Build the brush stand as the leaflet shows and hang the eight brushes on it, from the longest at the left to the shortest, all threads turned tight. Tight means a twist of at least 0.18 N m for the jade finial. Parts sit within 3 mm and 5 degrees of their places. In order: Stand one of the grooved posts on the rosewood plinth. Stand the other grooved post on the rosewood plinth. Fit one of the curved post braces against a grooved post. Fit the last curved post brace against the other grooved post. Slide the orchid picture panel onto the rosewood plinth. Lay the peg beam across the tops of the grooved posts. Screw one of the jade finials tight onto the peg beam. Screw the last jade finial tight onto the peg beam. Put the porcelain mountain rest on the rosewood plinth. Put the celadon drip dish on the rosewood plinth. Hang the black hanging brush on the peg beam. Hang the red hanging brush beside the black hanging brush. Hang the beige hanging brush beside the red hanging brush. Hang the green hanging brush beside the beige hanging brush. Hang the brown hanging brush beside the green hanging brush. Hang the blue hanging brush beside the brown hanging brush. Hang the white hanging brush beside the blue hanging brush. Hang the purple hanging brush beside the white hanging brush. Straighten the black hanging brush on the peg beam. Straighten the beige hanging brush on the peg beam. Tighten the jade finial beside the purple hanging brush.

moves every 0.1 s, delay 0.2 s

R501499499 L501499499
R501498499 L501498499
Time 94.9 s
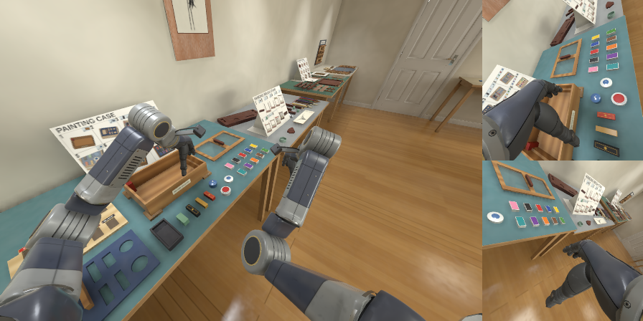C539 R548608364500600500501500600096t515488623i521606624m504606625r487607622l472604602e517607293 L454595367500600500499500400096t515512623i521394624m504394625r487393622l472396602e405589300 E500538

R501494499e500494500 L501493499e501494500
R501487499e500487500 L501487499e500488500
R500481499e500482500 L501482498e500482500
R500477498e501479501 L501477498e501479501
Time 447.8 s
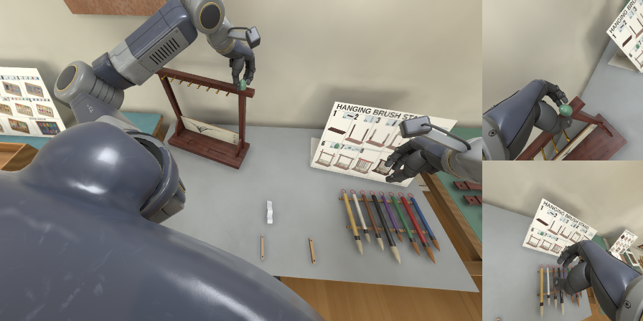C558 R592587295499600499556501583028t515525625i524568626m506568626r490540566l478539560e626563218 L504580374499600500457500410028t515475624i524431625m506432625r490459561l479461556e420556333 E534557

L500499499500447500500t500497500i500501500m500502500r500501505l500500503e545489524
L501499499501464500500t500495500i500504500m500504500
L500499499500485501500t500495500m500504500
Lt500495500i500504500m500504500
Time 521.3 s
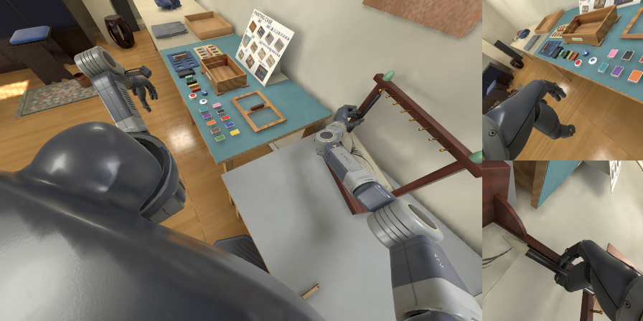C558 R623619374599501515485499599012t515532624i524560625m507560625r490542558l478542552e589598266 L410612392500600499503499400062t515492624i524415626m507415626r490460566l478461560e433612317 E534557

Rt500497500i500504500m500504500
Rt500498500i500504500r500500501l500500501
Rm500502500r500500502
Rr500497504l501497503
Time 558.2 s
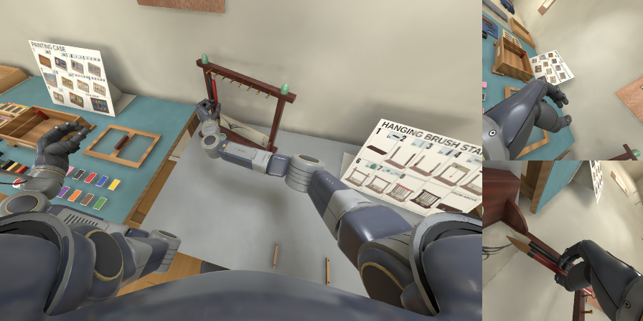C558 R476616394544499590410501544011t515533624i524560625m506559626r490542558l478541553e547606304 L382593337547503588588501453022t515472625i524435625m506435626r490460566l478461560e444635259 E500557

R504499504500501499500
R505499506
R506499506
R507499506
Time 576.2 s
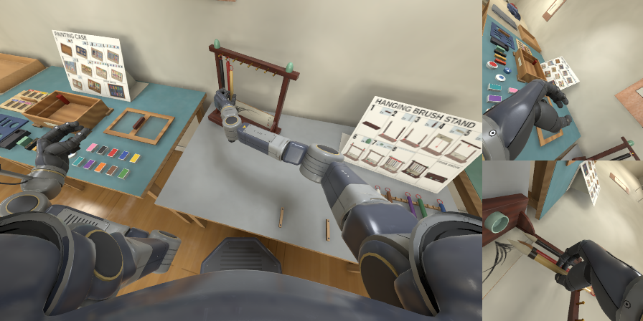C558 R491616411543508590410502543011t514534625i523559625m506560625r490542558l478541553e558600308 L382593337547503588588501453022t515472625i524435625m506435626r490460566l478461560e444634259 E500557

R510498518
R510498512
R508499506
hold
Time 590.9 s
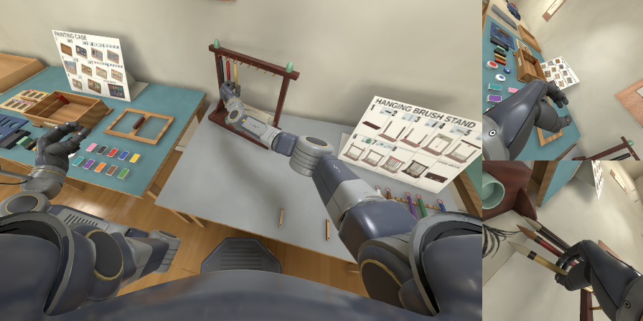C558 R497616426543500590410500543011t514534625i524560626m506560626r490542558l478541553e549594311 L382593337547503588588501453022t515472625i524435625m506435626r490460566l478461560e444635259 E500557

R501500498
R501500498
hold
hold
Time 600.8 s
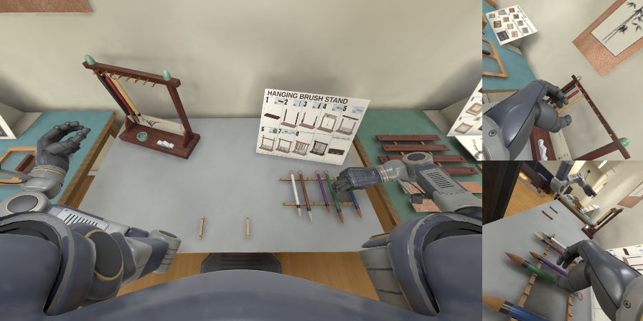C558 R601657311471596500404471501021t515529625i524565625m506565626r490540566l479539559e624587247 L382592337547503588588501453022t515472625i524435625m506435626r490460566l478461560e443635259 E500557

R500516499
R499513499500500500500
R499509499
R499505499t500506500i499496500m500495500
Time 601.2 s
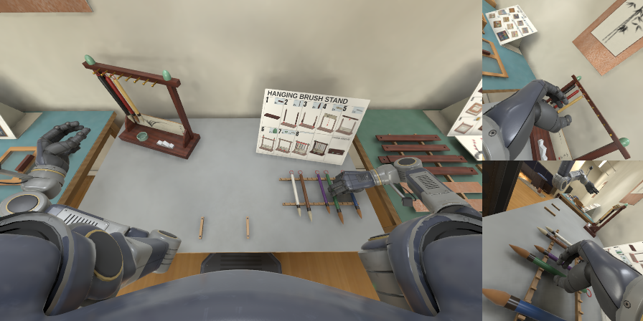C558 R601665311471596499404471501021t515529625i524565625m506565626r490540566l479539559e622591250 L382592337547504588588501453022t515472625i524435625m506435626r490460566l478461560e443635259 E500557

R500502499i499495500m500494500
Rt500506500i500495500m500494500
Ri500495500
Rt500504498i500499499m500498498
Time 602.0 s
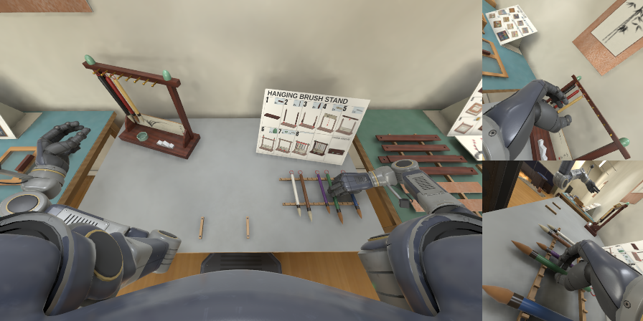C558 R601667311471596500404471501011t515534624i524560625m506560626r490540565l479539558e621592251 L382592337547503588588501453022t515472625i524435625m506435626r490460566l478461560e443635259 E500557

Rr500500497l500500498
hold
Rr499501498l500501498
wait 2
Rr500501499l500501499
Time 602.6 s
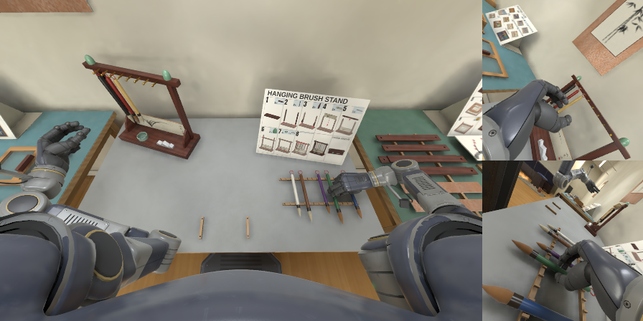C558 R601667311471596500404471501010t515535624i523560625m506560626r490541560l479540554e621592251 L382592337547503588588501453022t515472625i524435625m506435626r490460566l478461560e443635259 E500557

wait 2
R499493499
R499486499
R500478499e506487495
R500473499
R500472499
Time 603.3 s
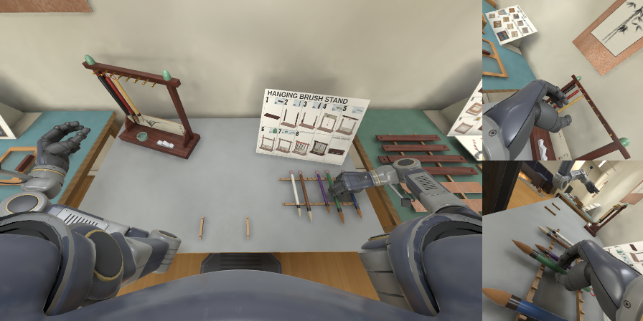C558 R601664311471596500404471501010t515535624i523560625m506560626r490542559l478541553e622591249 L382592337547504588588501453022t515472625i524435625m506435626r490460566l478461560e443635259 E500557

R499476499
R499485499
hold
hold
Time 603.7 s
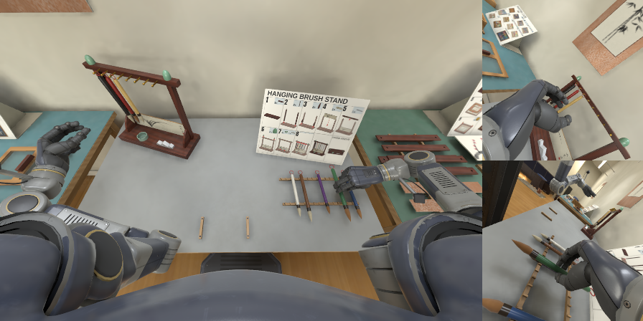C558 R601652311471596500404471501010t515535624i523560625m506560626r490542559l478541553e624585246 L382592337547503588588501453022t515472625i524435625m506435626r490460566l478461560e443635259 E500557

hold
R488494502e501496500
R476488504e502495498
R468483505e502495497
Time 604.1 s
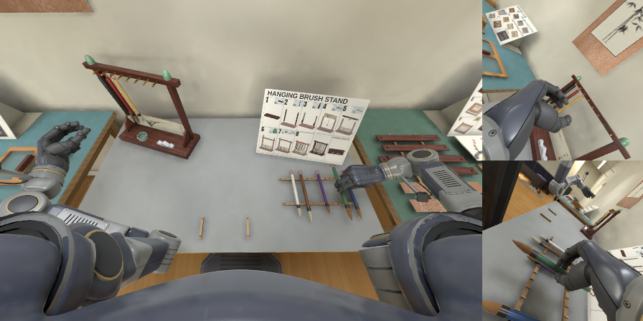C558 R601651311471596500404471501010t515535624i523560625m506560626r490542559l478541553e624585246 L382592337547504588588501453022t515472625i524435625m506435626r490460566l478461560e443634259 E500557

R463480506e501497498
R460479507e501495502
R460480507e501496505
R465483506e501496506
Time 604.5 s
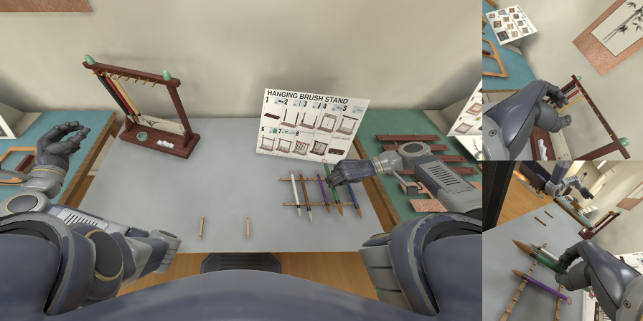C558 R586644314471596500404471501010t515535624i523560625m506560626r490542559l478541553e625582245 L382592337547503588588501453022t515472625i524435625m506435626r490460566l478461560e443634259 E500557

R473486504e501497506
R485492502e500499504
R495497500e500500501
hold
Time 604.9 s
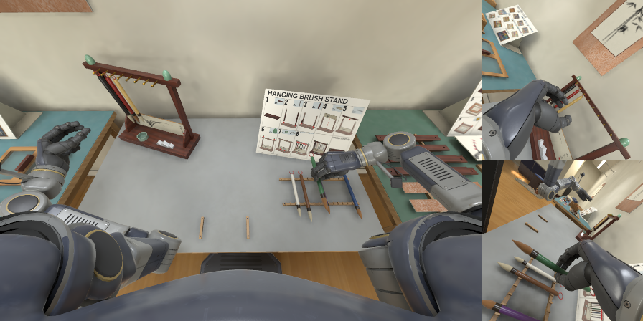C558 R573637317471596499404471501010t515535624i523560625m506560626r490542559l478541553e626581247 L382592337547503588588501453022t515472625i524435625m506435626r490460566l478461560e443635259 E500557

Rt501506499m500495498
hold
B502507500
B505518501
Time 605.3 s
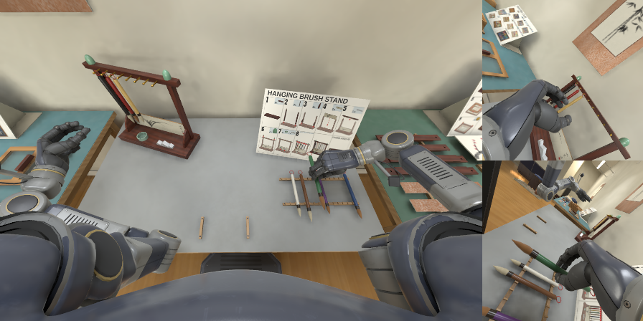C558 R572637317471596500404471501010t515534624i523560625m506560626r490542559l478541553e626581248 L382592337547503588588501453022t515472625i524435625m506435626r490460566l478461560e443635259 E500557

B509530501
B512541501
B514551502
B516557502
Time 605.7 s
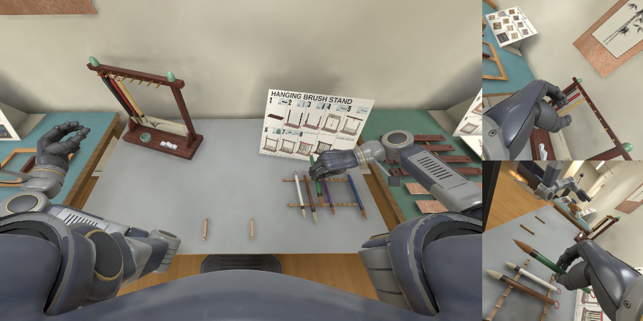C558 R571637318470595500405470501010t516534625i523560625m507559626r490542559l478541553e624581248 L381592337547504588588501453022t515472625i524435625m506435626r490460566l478461560e441635260 E500557

B517559502
B517559502
B516557502
B515551502
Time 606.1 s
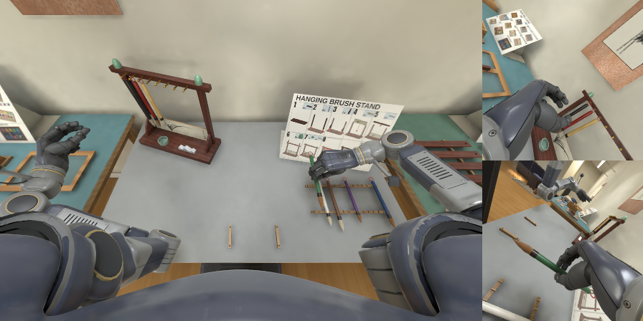C558 R572637317471596500404471501010t516534625i523560625m507559626r490542559l478541553e626581248 L382593337547503588588501453022t515472625i524435625m506435626r490460566l478461560e443635259 E500557

B513543501
B510534501
B506522501
B503509500
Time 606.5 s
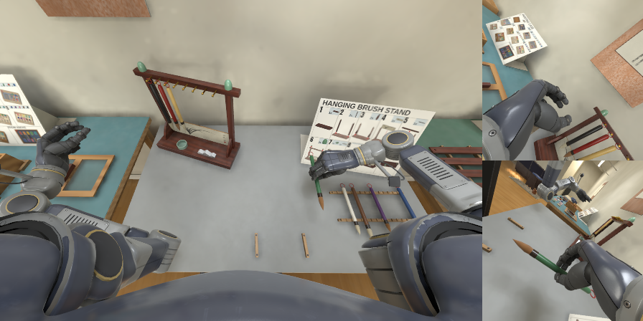C558 R573637317471596500404471501010t516534625i523560625m507559626r490542559l478541553e625581248 L382593337547503588588500452022t515472625i524435625m506435626r490460566l478461560e443635259 E500557

hold
hold
hold
Rt499507498i500497499
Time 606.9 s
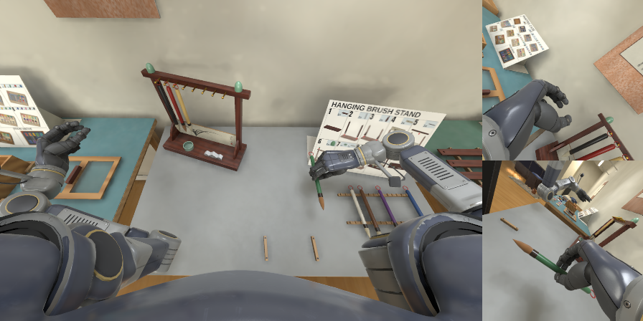C558 R573637317471596500404471501010t516534625i523560625m507559626r490542559l478541553e626581247 L382592337547503588588501452022t515472625i524435625m506435626r490460566l478461560e443635259 E500557

hold
hold
hold
hold
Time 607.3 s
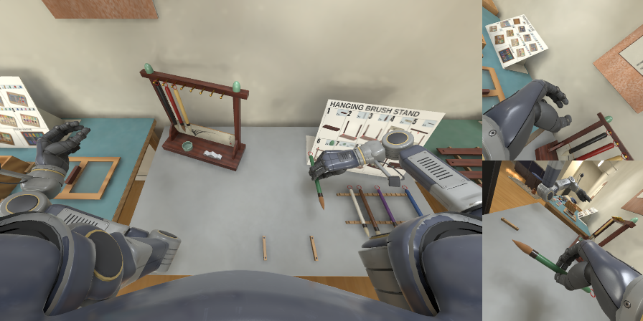C558 R572637317471596500404471501010t515534625i523560625m507559626r490542559l478541553e626581248 L382592337547503588588501453022t515472625i524435625m506435626r490460566l478461560e443635259 E500557

R488496501505501499500 L502497501499501504500
R474492504509501499500 L504494503499503509500
R463489505513501498500e499503497 L505491504498505512500
R457487506515502498500e500501497 L506490505498505514500
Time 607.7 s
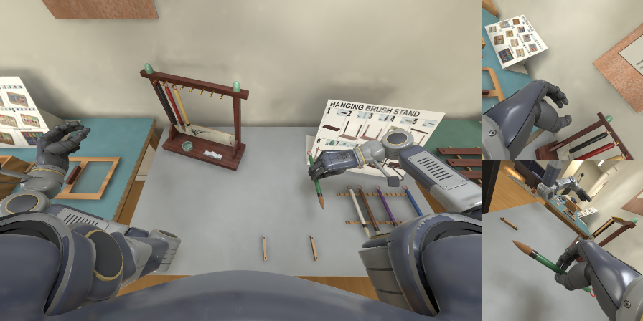C558 R568636318471596505404471500010t515534625i524560625m507559626r490542559l478541553e625582246 L383592338548506587587504451022t515472625i524435625m506435626r490460566l478461560e442634260 E500557

R453486507517503498500e499502501 L508488505498505516500
R451486507518503498500e499502506 L509487506497506517500
R450486506518503497500e500498514 L509487506497506517500
R451485506518503497500e500493522 L509488506497506516500
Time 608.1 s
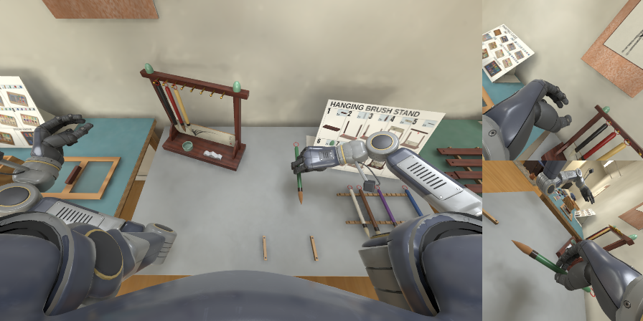C558 R553631322475594524403475497010t515534625i524560625m507559626r490542559l478541553e625582246 L386588340552518584582519445022t515472625i524435625m506435626r490460566l478461560e439633264 E500557

R455485505517502498500e500487528 L509489505498506515500
R459487504516502499500e497479536 L508489505498505514500
R461488503514501499500e494488537 L507490504498504513500
R464488501513500499500e487522525 L507491504499504512500
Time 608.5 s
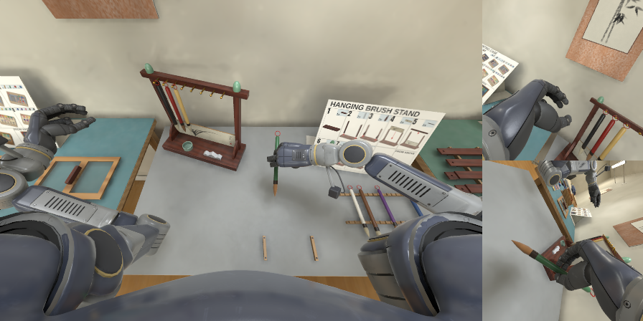C558 R530624327481584550402481495010t515534625i524560625m507559626r490542559l478541553e626576260 L390583343552536577568537437022t515472625i524435625m506435626r490460566l478461560e433630271 E500557

R467489502512501499500 L507492503499504510500
R466490504513502499500 L507490504498504511500
R459489507516503498500 L508489505498505514500
R454487509518503498500e446564521 L509488506498506516500
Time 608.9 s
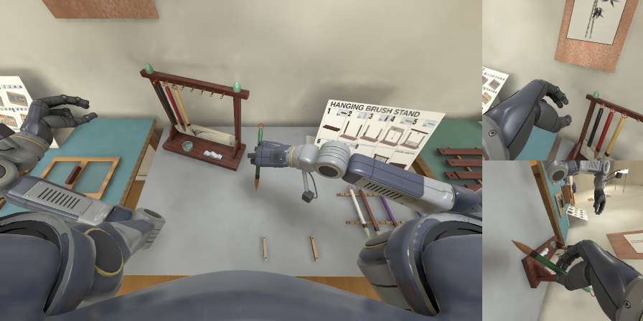C558 R516620328483575563402484493010t515534625i524560625m507559626r490542559l478541553e621585267 L393580344550545574558546432022t515472625i524435625m506435626r490460566l478461560e430628273 E500557

R451488510518503498500 L510488506497506517500
R451490512518503497500 L511488506497506517500
R453492515519502497500 L511487506498506516500
R454495518518502497500 L511487506498506516500
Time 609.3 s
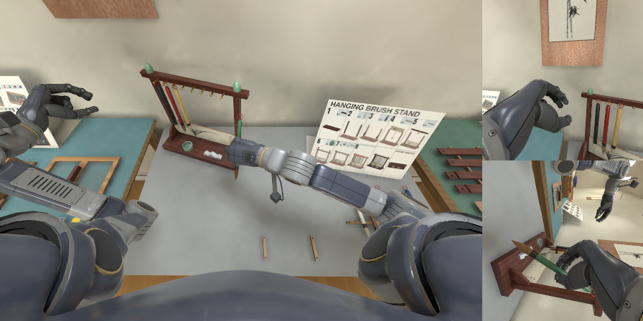C558 R497614333488558580401488494010t515534625i524560625m507559626r490542559l478541553e600610277 L397576347544559568540555426022t515472625i524435625m506435626r490460566l478461560e425624278 E500557

R456499522517502497500 L512488506497506517500
R457502526517501498500 L512488506497506517500
R459504529517501498500 L512487506498506517500
R460506531516501498500 L512487506498506516500
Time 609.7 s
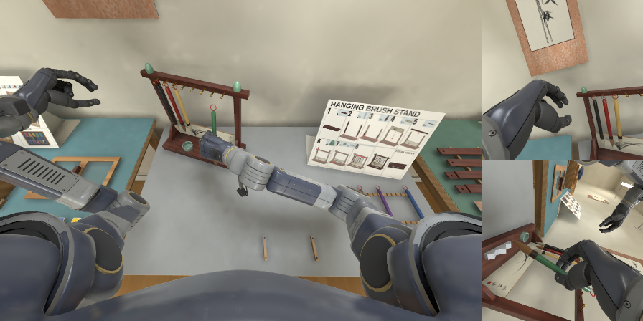C558 R477611343494537593400494496010t515534625i524560625m507559626r490542559l478541553e577619286 L401572350533572562518559422022t515472625i524435625m506435626r490460566l478461560e419619283 E500557

R461506533516501498500e464494515 L512488505498506516500
R464505532515501498500 L511490505498505515500
R470504530512500498500 L509491504498504512500
R479503527509500498500t501508498i500498500 L507493502499503509500
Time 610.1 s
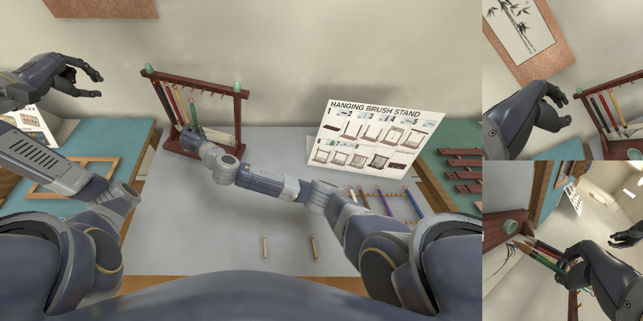C558 R460613357498515599400498498010t515534625i524560625m507559626r490542559l478541553e561619291 L405567353519580557496558419022t515472625i524435625m506435626r490460566l478461560e415613288 E500557

R490500524507500499500 L504496500
R498499521 L503498499
R503498517
R505498511501500500500
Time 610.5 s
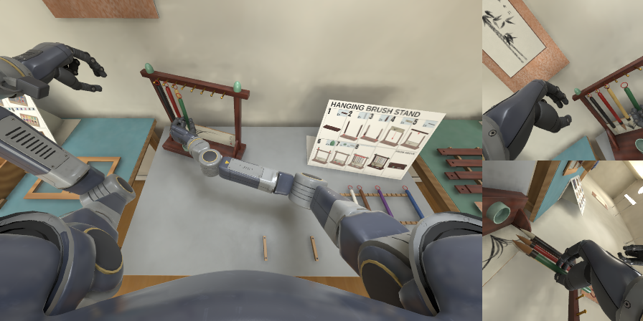C558 R450615370499501600400501499010t516534625i524560626m507559626r490542559l478541553e550615296 L408565354510583555485555418022t515472625i524435625m506435626r490460566l478461560e413609290 E500557

R504499505
hold
hold
hold
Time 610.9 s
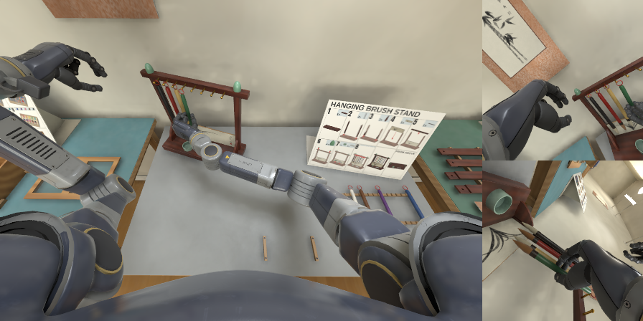C558 R451615374499500600400501499010t516534625i524560626m507559626r490542559l478541553e550615296 L408565354510583555485556418022t515472625i524435625m506435626r490460566l478461560e413609290 E500557

hold
hold
R502498499 L502498499
hold
L502499498
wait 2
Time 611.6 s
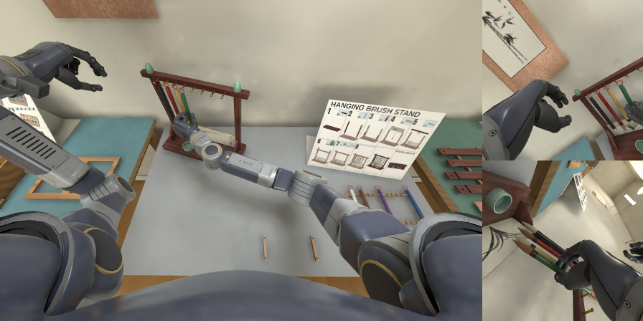C558 R451614374499500600400501499010t516534625i524560626m507559626r490542559l478541553e551615296 L408564354510583555485556418022t515472625i524435625m506435626r490460566l478461560e413609290 E500557

R501499499499501499500
R501499499498502498500
R501498500498502497500
R501498502498502497500t499507498m499497499
R502499505
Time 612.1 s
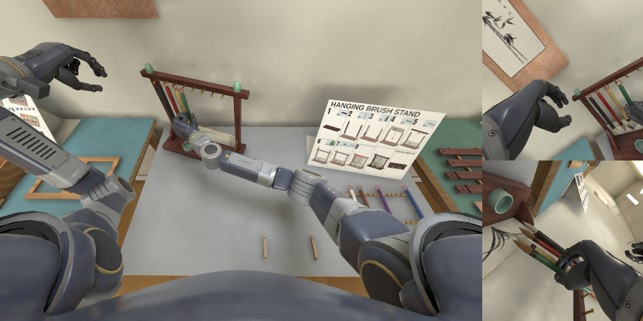C558 R451614374501502600400503501010t516534625i524560626m507559626r490542559l478541553e550614297 L408565354510583555485556418022t515472625i524435625m506435626r490460566l478461560e413609290 E500557

R504499507499501500500
R505499507
R504500506
R503501504
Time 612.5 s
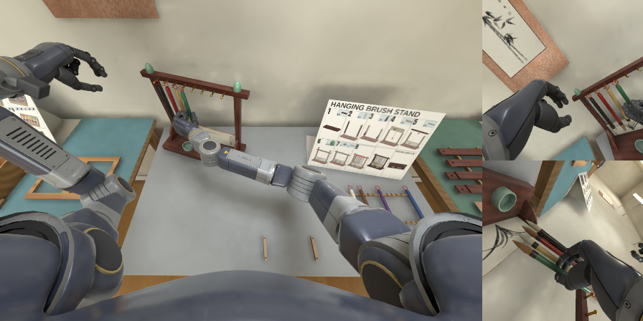C558 R452614376503504600400505503010t515534625i524560626m506560626r490542559l478541553e550612299 L408565354510583555485556418022t515472625i524435625m506435626r490460566l478461560e413609290 E500557

R502502502
R501502500
R501502499
hold
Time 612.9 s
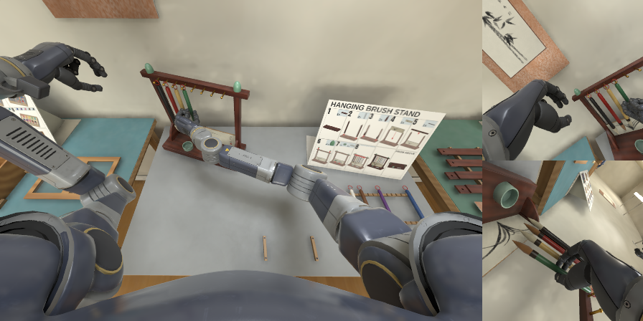C558 R453615379503504600400505503010t515534625i524560626m506560626r490542559l478541553e550612299 L408565354510583555485556418022t515472625i524435625m506435626r490460566l478461560e413609290 E500557

R501500499
hold
hold
hold
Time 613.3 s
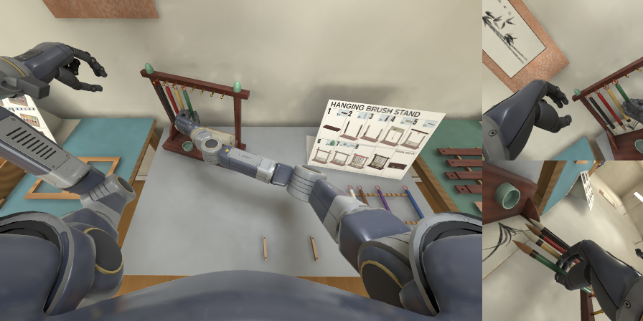C558 R453616379503504600400505503010t515534625i524560626m506560626r490542559l478541553e550612299 L408565354510583555485556418022t515472625i524435625m506435626r490460566l478461560e413609290 E500557

hold
hold
hold
hold
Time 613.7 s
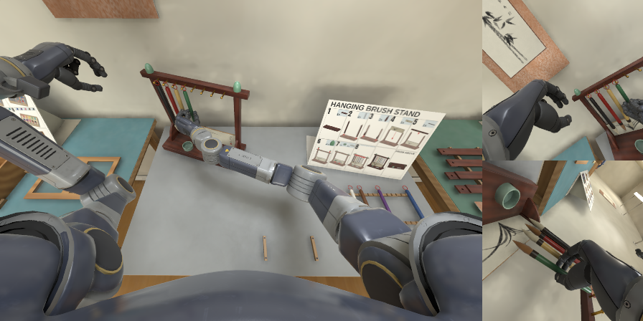C558 R453616379503504600400505503010t515534625i524560626m506560626r490542559l478541553e550612299 L408565354510583555485556418022t515472625i524435625m506435626r490460566l478461560e413609290 E500557

hold
Rt500504499i500498499m500498499
Rt500501500i500499500m500499500
Rt500499500i500502500m500501500
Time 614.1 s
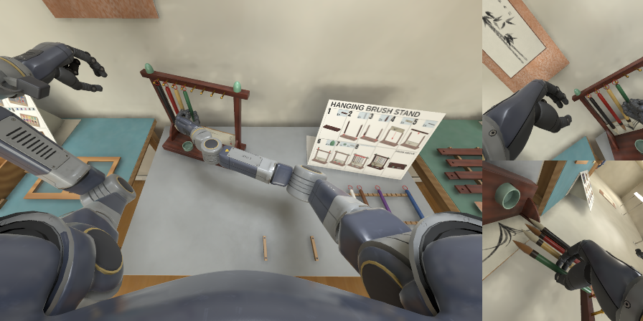C558 R453616379503504600400505503010t515534625i524560626m506560626r490542559l478541553e550612299 L408565354510583555485556418022t515472625i524435625m506435626r490460566l478461560e413609290 E500557

Rt500497500i500503500m500503500
Rt500496500i500504500m500504500
Rt500496500m500504500
Rr500500502l500499502
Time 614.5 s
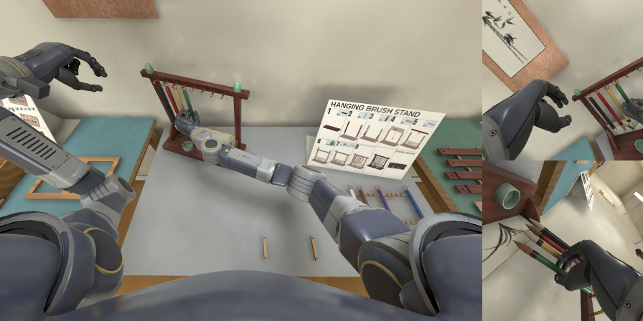C558 R453616379503504600400505503017t515531625i524563626m506563626r490542559l478541553e550612299 L408565354510583555485556418022t515472625i524435625m506435626r490460566l478461560e413609290 E500557

Rt500499499m500501499l500499504
Rt500500499m500500499l500500503
Ri500499500r500500502l500500502
R501499496l500500502
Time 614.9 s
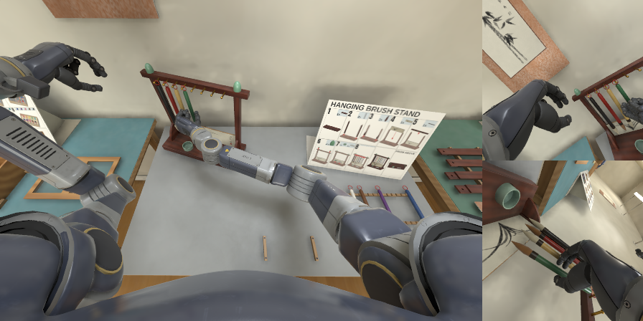C558 R453616379503504600400505503021t515529624i524565626m506565625r490542561l478540556e550612299 L408565354510583555485556418022t515472625i524435625m506435626r490460566l478461560e413609290 E500557

R501499491r500500502
R501499485t500501500r500500502
R501498479r500500502
R502498474l501499501
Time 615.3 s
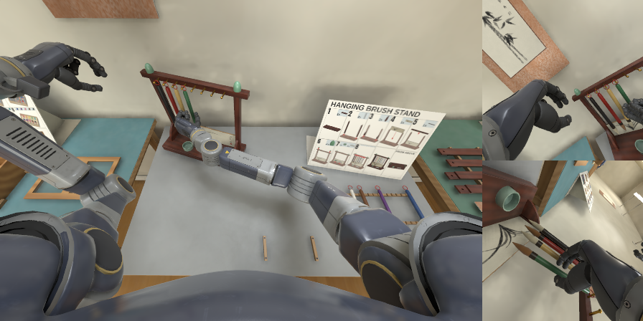C558 R453616375503504600400505503020t515529624i524564626m506565625r490542563l478540558e550613298 L408565354510583555485556418022t515472625i524435625m506435626r490460566l478461560e413609290 E500557

R504498470499500499500r500499501e507507494
R510499469497500498500r500499501e512506494
R519501470494499496500r500499501
R528502473491498494500r500499501
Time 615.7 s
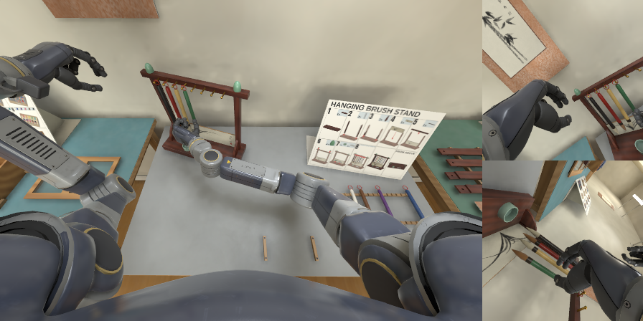C558 R454615365503506600400506502019t515530624i524564626m506565625r490541565l479539559e552616295 L408564354510583555485556418022t515472625i524435625m506435626r490460566l478461560e413609290 E500557

R537503476489498492500m500499500
R543505479486498491500
R546506480485498490500e537490501
R546505481485498489500
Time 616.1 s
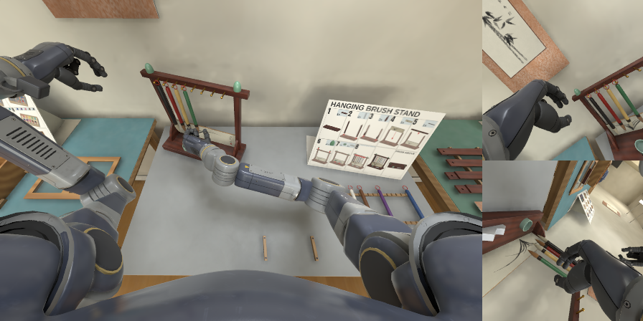C558 R466617353501520598401516498019t515530624i524564626m506564625r490540566l479539559e563618292 L408565354510583555485556418022t515472625i524435625m506435626r490460566l478461560e413609290 E500557

R546506481484498490500 L501499499
R547506480484498491500
R547505479484498492500
R547505479484499493500
